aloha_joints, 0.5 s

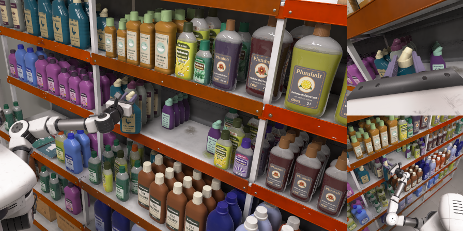R joints -58 112 67 114 157 80 -80, 835 28 1258, 94 30 16, 30 -95 -1, 36. Torso joints 514. Base. Camera -140 -950 1829, 72 54 -43, 62 -79 4
[-1.012, 1.948, 1.161, 1.994, 2.749, 1.393, -1.393, 0.33, 0.514, 0.000, 0.000, 0.000]

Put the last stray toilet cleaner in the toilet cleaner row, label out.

[-1.354, 1.751, 1.052, 1.979, 2.559, 0.755, -1.155, 0.30, 0.515, 0.000, 0.000, 0.000]
